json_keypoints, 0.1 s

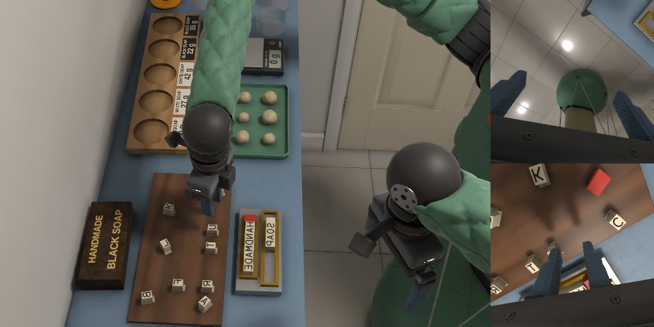R 761 -100 65, -1 1 -100, -69 -73 0, 28. L 595 242 250, 0 0 -100, 0 -100 0, 110. Camera 974 611 1038, -24 -61 -76, -93 36 1
{"right": {"points": [761.2, -101.0, 184.9, 777.0, -83.0, 64.9, 744.1, -117.8, 64.9]}, "left": {"points": [595.4, 241.5, 370.2, 595.1, 176.6, 250.1, 595.0, 306.6, 250.2]}}

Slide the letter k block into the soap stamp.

{"right": {"points": [783.2, -113.2, 184.6, 805.4, -104.2, 64.7, 760.9, -121.8, 64.6]}, "left": {"points": [594.8, 241.5, 370.3, 594.7, 176.6, 250.2, 594.6, 306.6, 250.4]}}
